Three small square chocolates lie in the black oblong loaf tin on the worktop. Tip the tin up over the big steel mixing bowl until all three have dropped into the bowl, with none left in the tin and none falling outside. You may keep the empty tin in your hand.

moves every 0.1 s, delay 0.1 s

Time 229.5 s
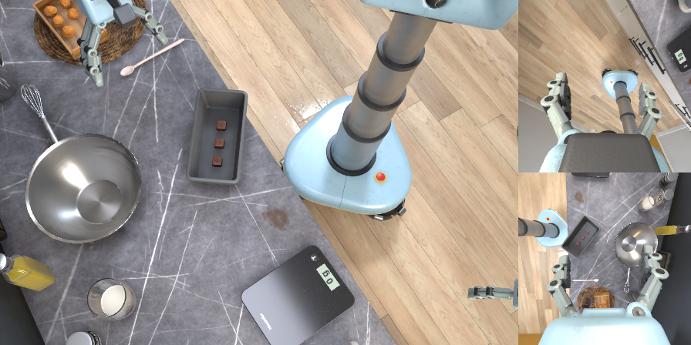C570 R447678358516594468421492439104e452633454 L616736266500600500403501523104e633705340

hold
R500497500 L500497500
R500491500e500491500 L500491500e500491500
R501482501e500483500 L500482501e500482500
R501475501e500476500 L500475501e500477500
R501472501e502471500 L501472501e500476499
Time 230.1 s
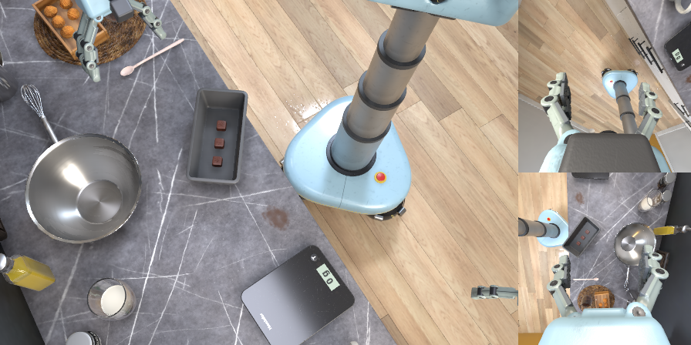C570 R447673358516594468421492439104e452629454 L616731266500600500403501523104e633702340

R500474500e502473500 L501474500e500477499
R500477500e501477500 L500478500e500478500
R500480500e499480500 L500480500e500479500
R500481501e499482500 L500480500e500479501
R500486501e497488500 L500486501e500482501
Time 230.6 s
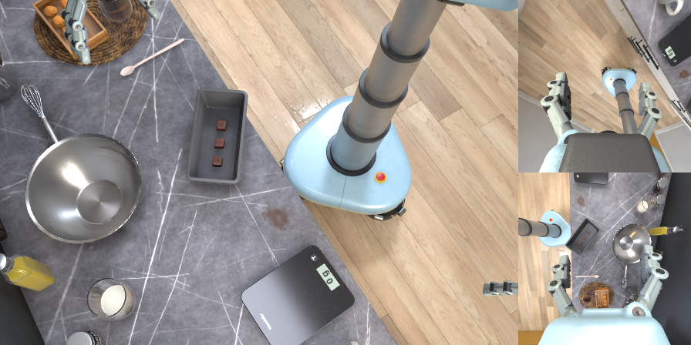C570 R447660358516594468421492439104e453616454 L616719266500600500403501523104e633690340

L500494501
R501499500
hold
hold
hold
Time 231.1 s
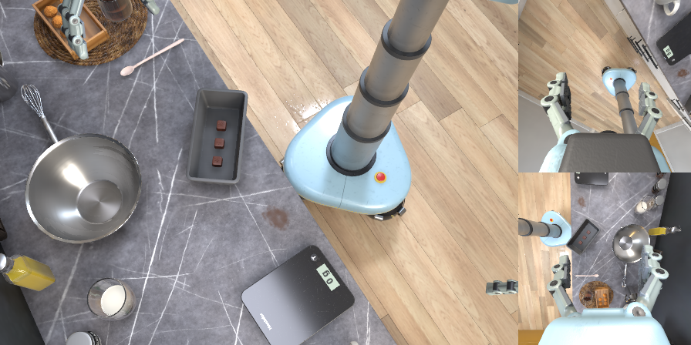C570 R448658358516594468421492439104e452613454 L616716266500600500403501523104e633685340

hold
R500505498500501499500
R499517493499503498500
R498533488499506497500
R498549485499509495500
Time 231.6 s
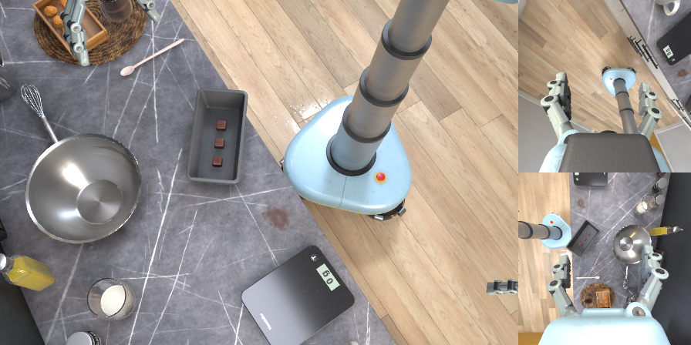C570 R447665355517593467419494442104e451615453 L616716266500600500403501523104e633685340

R499564485498512493500
R501576488498515492500
R503584494497517492500
R505588502497519491500e495547502
R508589510497520490500e498543507
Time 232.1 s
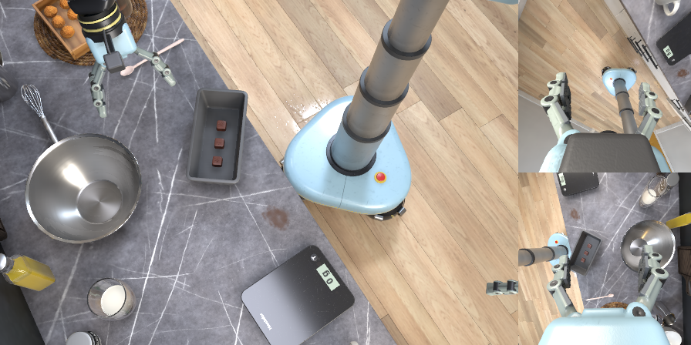C570 R447700350520589460407504463104e448629450 L616716266500600500403501523104e633685340

R509586520498520491500e501537511
R511578526498519492500e504537516
R512567531498518493500e505530517
R512556532499516493500e506523518
R510543530499513495500e506517516
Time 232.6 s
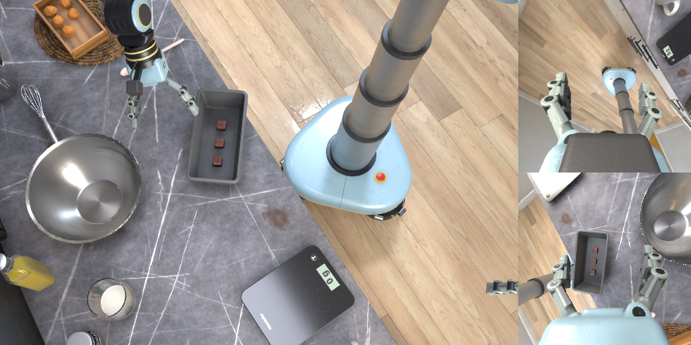C570 R452741362519584450402519495104e449649457 L616716266500600500403501523104e633685340

R507530524500510496500e505511512
R504517515500506498500
R502507507
R500501502
hold
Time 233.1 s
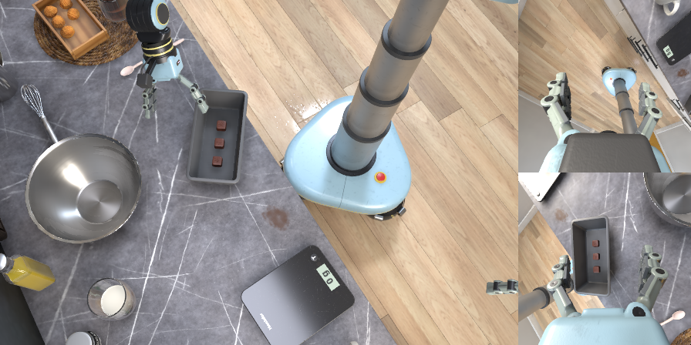C570 R455753371517583447403524507104e451655463 L616716267500600500403500523104e633685340

hold
hold
hold
R502506500500501500460
R503514499500501500460
R505526496500501500460
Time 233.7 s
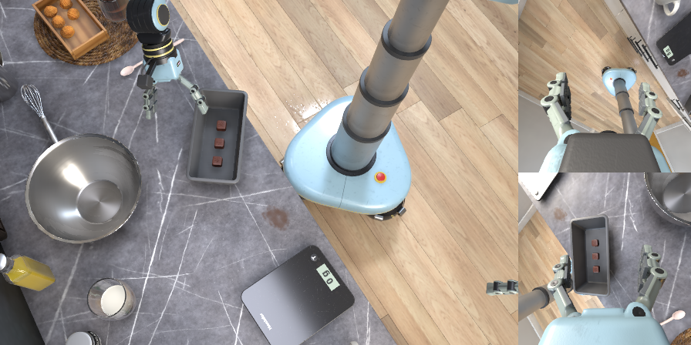C570 R455755370517583447403524508093e454663467 L616716266500600500403500523104e633685340

R507536494500500500460
R509542493500500500464
R509542493
R509538495
R509533497
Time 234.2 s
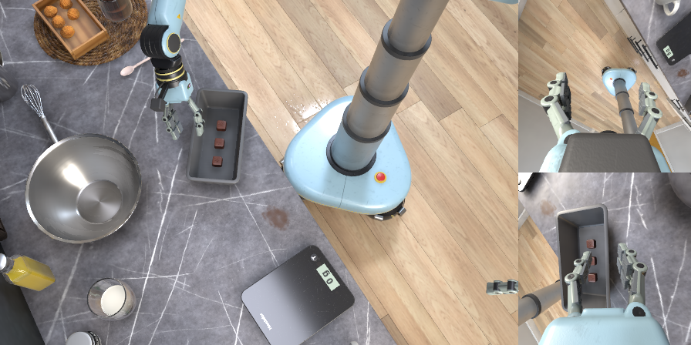C570 R459776367518583447403525507044e473696467 L616716266500600500403501523104e633685340

R507527499
R506522499
R504516499
R503511499
R502506500
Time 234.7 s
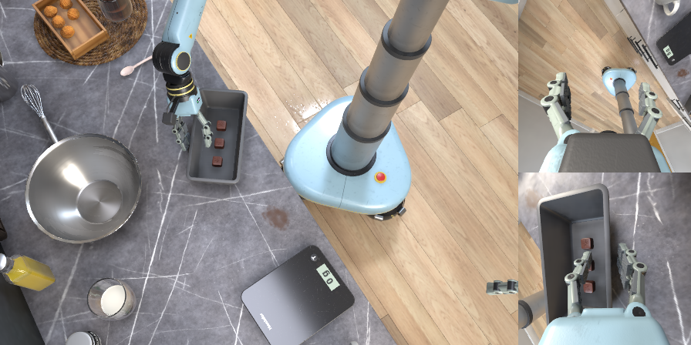C570 R462786366517583447403525507044e481704463 L616716266500600500403501523104e633685340

hold
hold
R500499500500500500460
R500499500500500500460
R500499500500500500460
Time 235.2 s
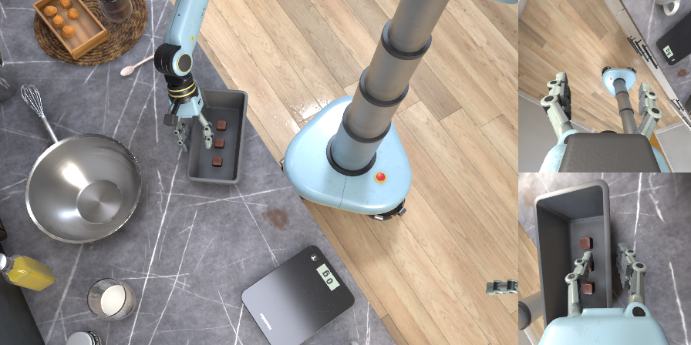C570 R462787366517583447403524508031e482705463 L616716266500600500403501523104e633685340

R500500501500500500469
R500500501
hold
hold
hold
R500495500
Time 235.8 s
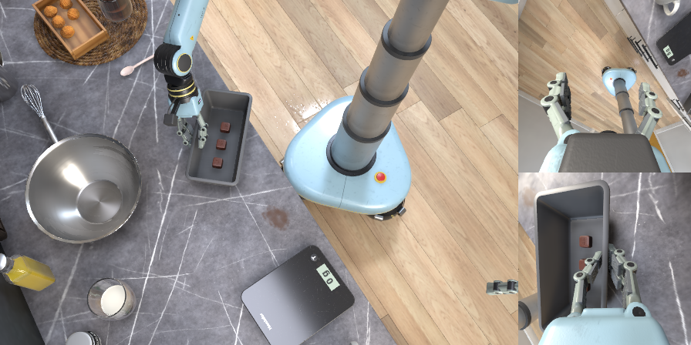C570 R462787366517583447403524508003e482705463 L616716266500600500403501523104e633685340

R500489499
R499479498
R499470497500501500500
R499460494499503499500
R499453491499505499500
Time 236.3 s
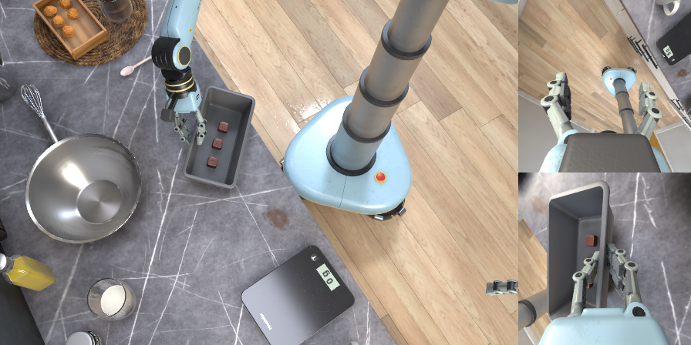C570 R461776365515584447403523510010e475698466 L616716266500600500403501523104e633685340

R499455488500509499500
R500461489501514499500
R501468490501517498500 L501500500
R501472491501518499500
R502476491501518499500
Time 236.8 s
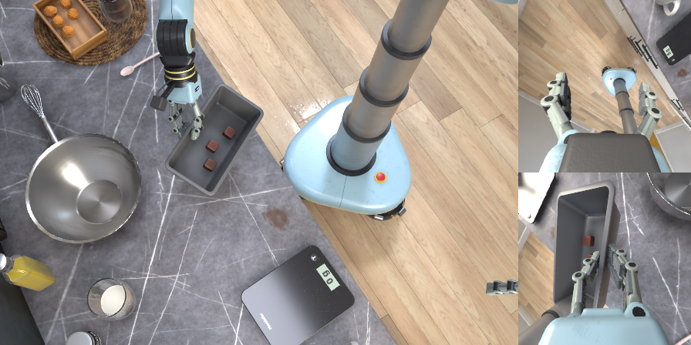C570 R461758360504584446408524530010e467688467 L616716266500600500403501523104e633685340

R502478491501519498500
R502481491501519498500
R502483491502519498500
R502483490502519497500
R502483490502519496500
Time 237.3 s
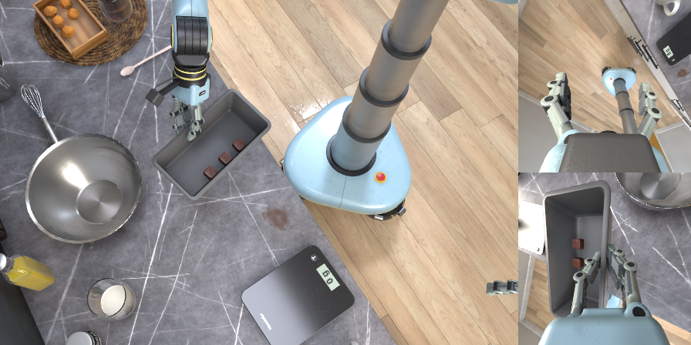C570 R462748356488587451424523560004e468691464 L616716266500600500403501523104e633685340

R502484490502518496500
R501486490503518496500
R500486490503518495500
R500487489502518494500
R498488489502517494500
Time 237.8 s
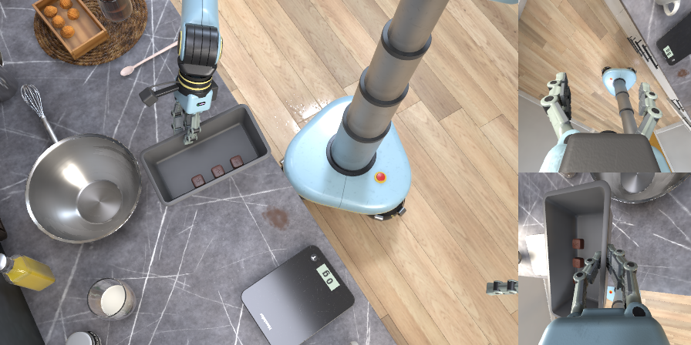C570 R462740350479591463453524585004e476703449 L616716266501600500403501523104e633685340

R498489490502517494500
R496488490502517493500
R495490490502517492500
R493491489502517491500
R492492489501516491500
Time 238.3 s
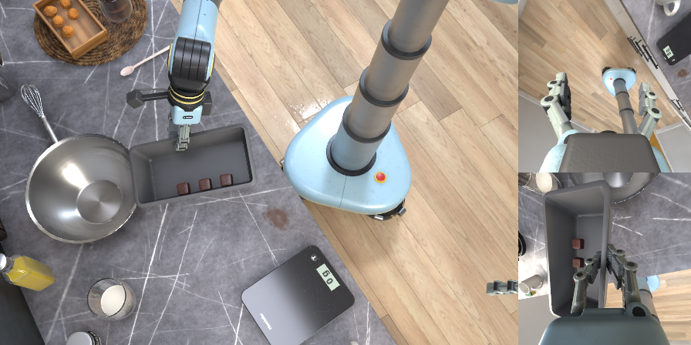C570 R459736344482595475485522596004e479706434 L616716266501600500403501523104e633685340

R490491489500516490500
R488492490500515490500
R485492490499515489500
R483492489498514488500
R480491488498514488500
